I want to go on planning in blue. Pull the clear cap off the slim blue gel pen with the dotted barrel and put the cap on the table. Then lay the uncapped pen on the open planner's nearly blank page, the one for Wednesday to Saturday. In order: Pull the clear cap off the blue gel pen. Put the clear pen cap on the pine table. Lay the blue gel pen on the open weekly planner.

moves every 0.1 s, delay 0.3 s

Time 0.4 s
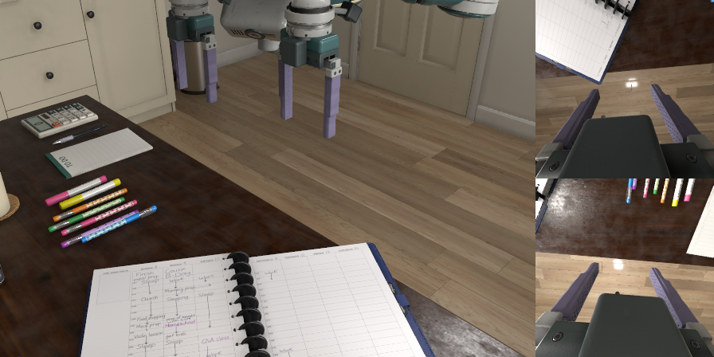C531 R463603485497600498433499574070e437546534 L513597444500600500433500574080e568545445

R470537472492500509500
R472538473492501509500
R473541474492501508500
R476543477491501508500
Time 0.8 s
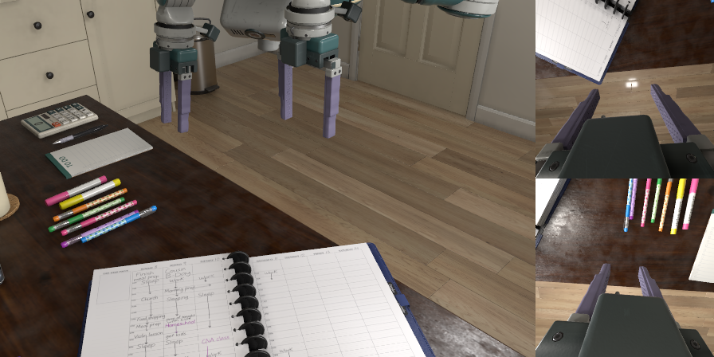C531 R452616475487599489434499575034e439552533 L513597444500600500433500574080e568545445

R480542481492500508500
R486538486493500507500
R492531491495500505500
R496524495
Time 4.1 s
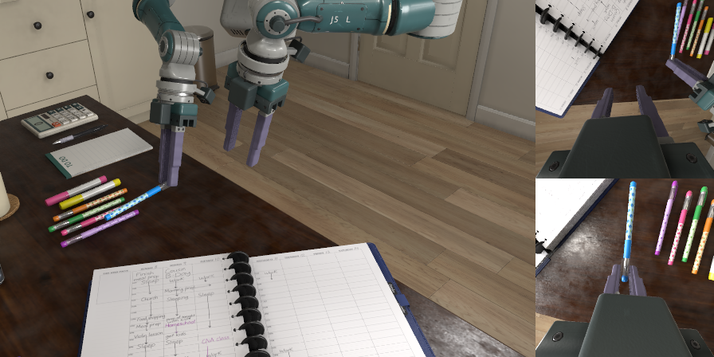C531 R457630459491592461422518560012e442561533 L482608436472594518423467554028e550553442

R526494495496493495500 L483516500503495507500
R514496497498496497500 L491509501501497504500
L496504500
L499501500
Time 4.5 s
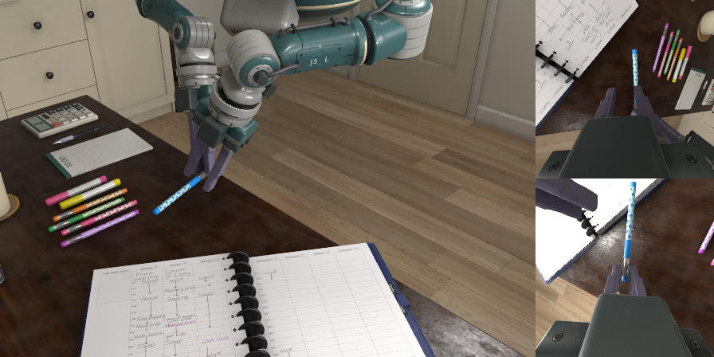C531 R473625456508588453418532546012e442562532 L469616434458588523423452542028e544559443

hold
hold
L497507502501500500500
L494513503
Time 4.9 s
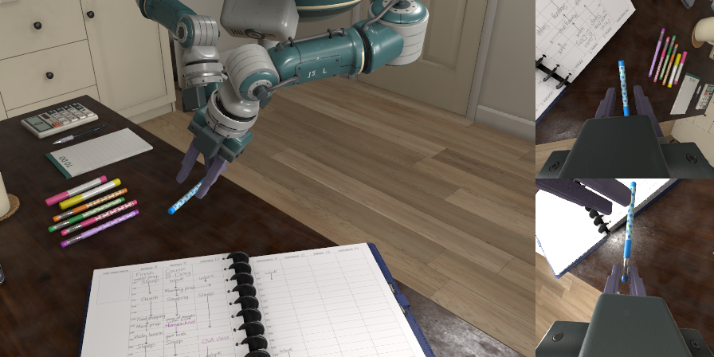C531 R475624455511587452417534544012e443562532 L467618435456587523423450540028e544560444

L492516504
L494513503
L496510502501500499500
L497506501501500500472e495499500
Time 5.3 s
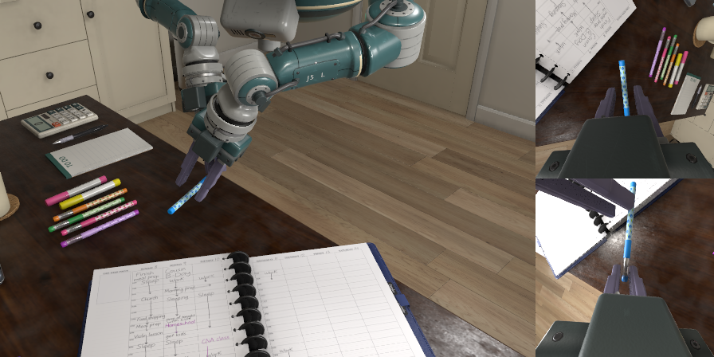C531 R475624455511587452417534544012e443562532 L466621435456586524423450540028e542562444

L498503500500500500500
L499501499
hold
hold
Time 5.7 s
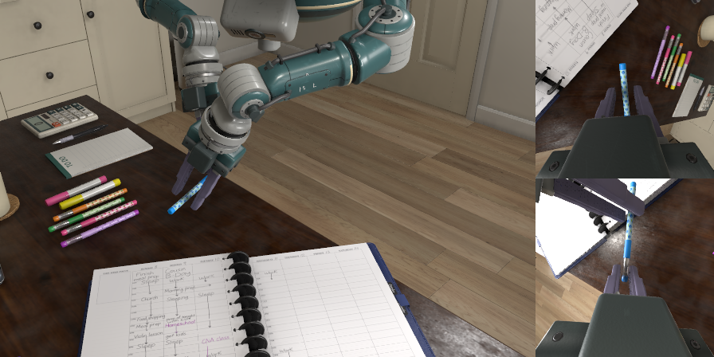C531 R475624455511587452417534544012e443562532 L464625436456586525423450540028e540562445

L500500500
hold
hold
hold
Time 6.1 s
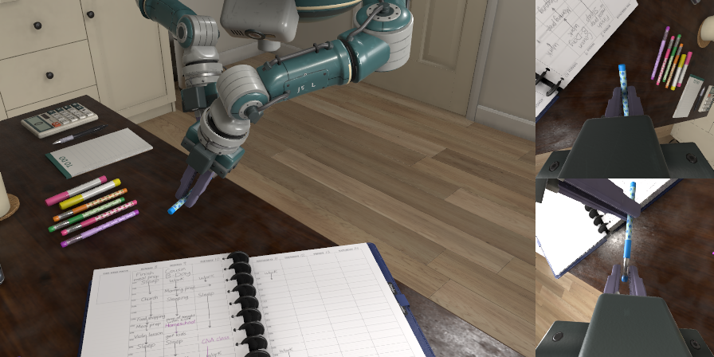C531 R475624455511587452417534544012e442562532 L464625436456587524423450540008e539562445

hold
R501500501 L500500499
R501500502 L499500498
R502500503 L498500497
R503500505 L497500494
R503500506 L497500494
R503500507 L496500493
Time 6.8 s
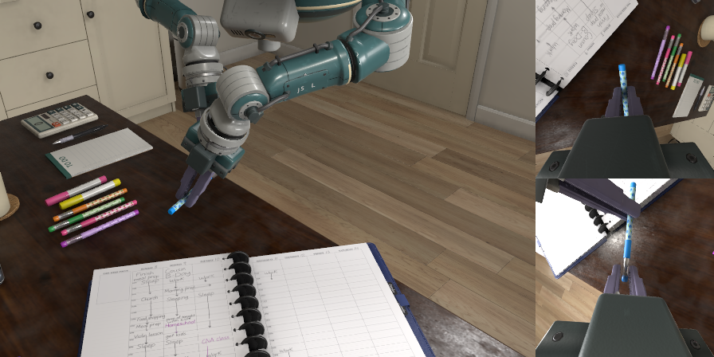C531 R475624456511587452417534544012e442562532 L464625436456587524423450540008e539562445

R503500508 L496500493
R504500508 L496500493
L498500495
hold
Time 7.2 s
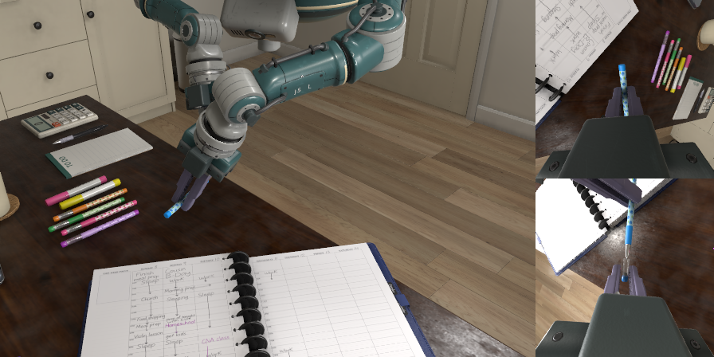C531 R477624458511587452417534544012e441562533 L462625433456587524423450540008e536563445

hold
R495506500501500503500 L511501495499500498500
R490512500503500506500 L523502490498500495500
R485520499505500510500 L537504485496500492500
R483524499506500512500 L545505482495500490500
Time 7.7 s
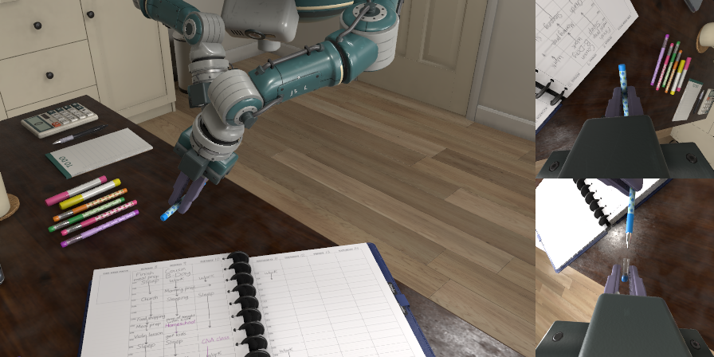C531 R477624460510587452417534544012e441562534 L462625432456587524423450540008e535562446

R483527499506500514500 L551506480494500489500
R484528500506500514500 L554507479494500489500
R488526500505500513500 L553508479494500489500
R490524501505500511500 L554509478494500488500
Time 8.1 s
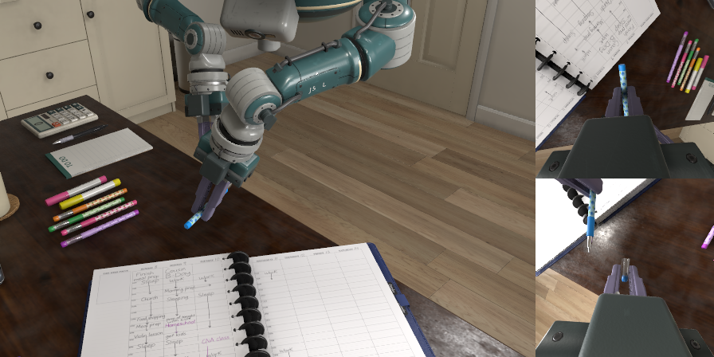C531 R471632459499591458413520546012e446564530 L476627426466592519418461542008e544560444

R494522500503500507500 L553510478494500488500
R496521500502500504500 L553511479494500488500
R498519500 L552514480494500488500e514496501
R499515500 L548517481494500489500e511497501
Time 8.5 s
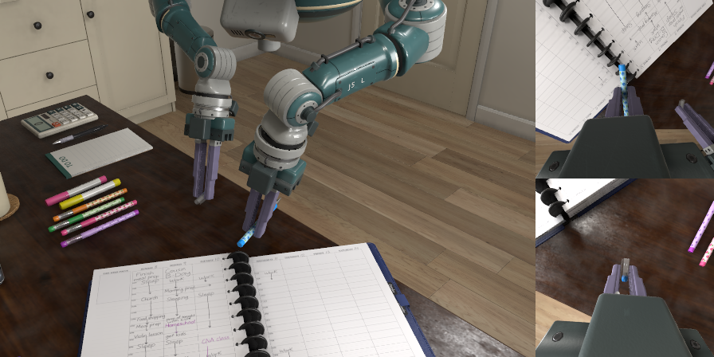C531 R467642460484592465411502546012e453567526 L497630417480597511414477545008e553559443

R499510500 L540520483495500490500
R500506500500500500512 L530520487496500492500
L519519492497500495500
L510516496
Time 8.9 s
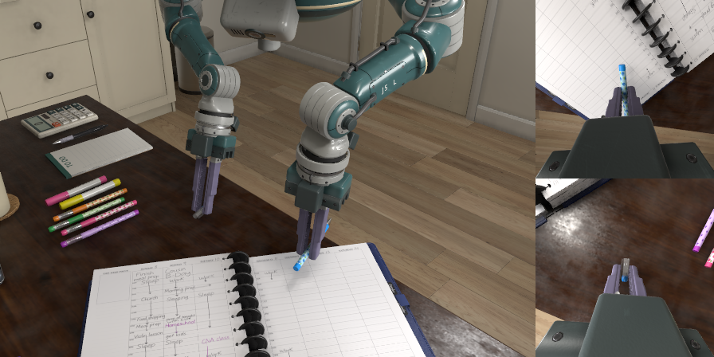C531 R466649459482592466411500547012e457570526 L516635409494600503412494546008e557558444

L503510499
hold
hold
hold
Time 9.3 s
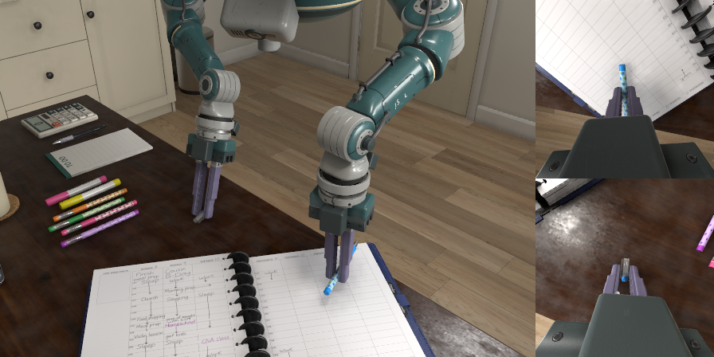C531 R466650460482592466411500546023e457571526 L523642406500600500411500546008e557561444

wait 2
R500493501 L500505500
R499484501 L500510500
R498472503 L500513500
R497466506 L499510500
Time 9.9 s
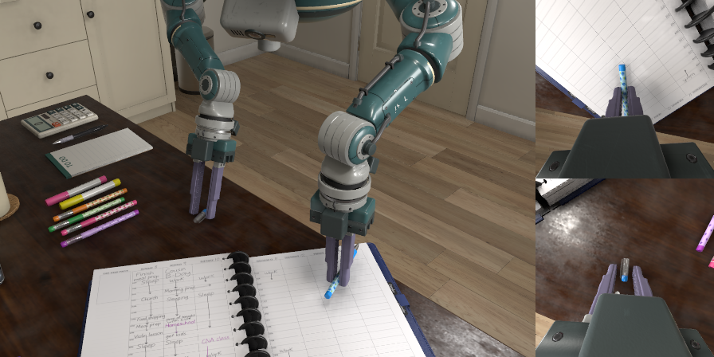C531 R466649460482592466411500546024e457570526 L523643406500600500411500546008e557561444

R496464510e477482507 L500507500
R495467512 L500504500500500500514
R495473512
R496480510
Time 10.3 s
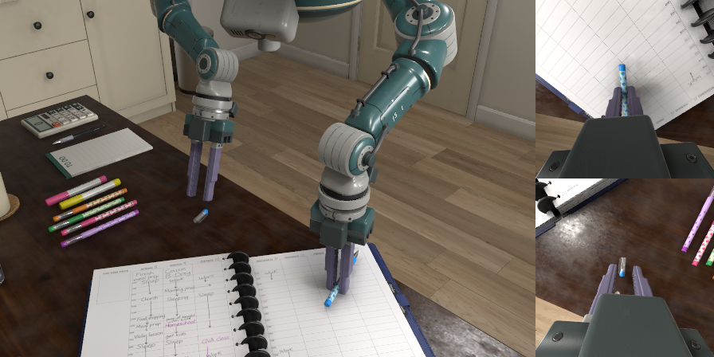C531 R465637462482592466411500546024e449563527 L523647406500600500411500546008e555563445

R498489507
hold
hold
hold
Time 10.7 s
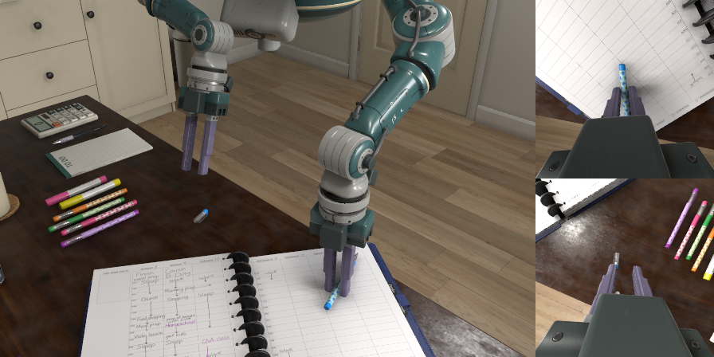C531 R464628466482592466411500546024e444559530 L523648406500600500411500546021e554563445

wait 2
L500493500
L500484500
L502473499
L504466499
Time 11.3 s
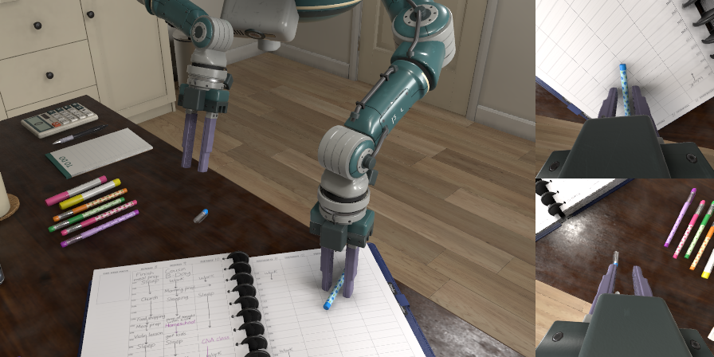C531 R464628466482592466411500546024e444559530 L523647406500600500411500546022e555563445

L507464500
L510465500
L511470500
L511476500
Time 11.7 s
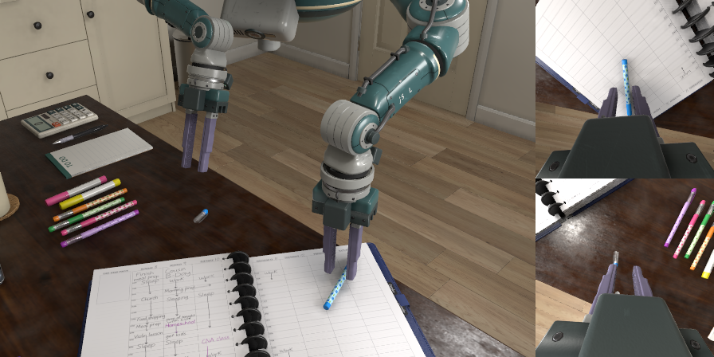C531 R464628466482592466411500546024e444559530 L524635406500600500411500546022e561557444

R499500500 L507486500
hold
hold
R500500500
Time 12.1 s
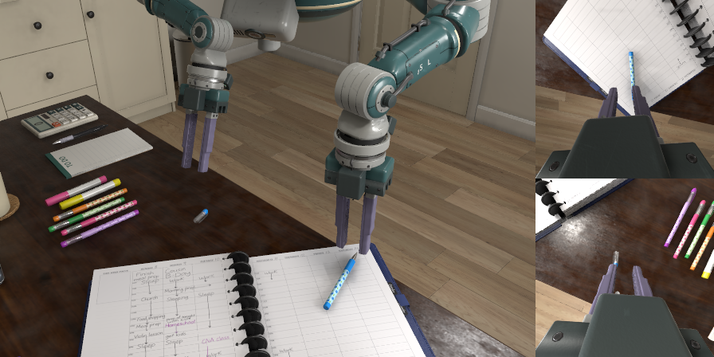C531 R464628466482592466411500546024e444559530 L528625406500600500411500546022e566553445

hold
hold
hold
hold
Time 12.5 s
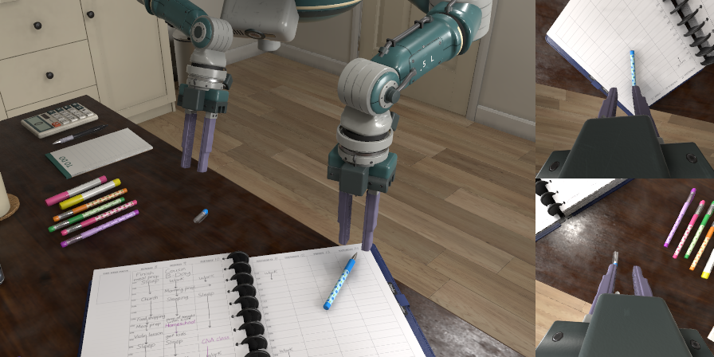C531 R464628466482592466411500546024e444559530 L528625406500600500411500546022e566553445

hold
hold
hold
hold
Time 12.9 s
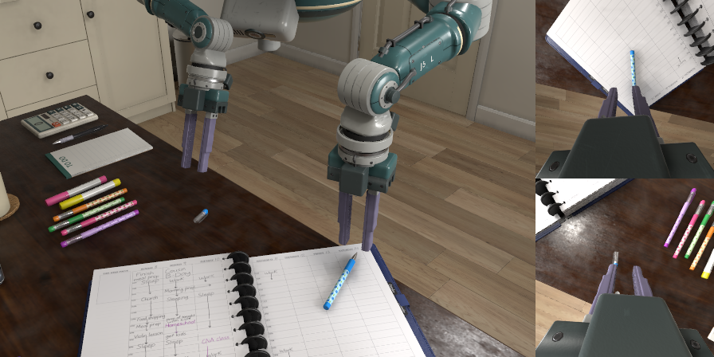C531 R464628466482592466411500546024e444559530 L528625406500600500411500546022e566553445

done
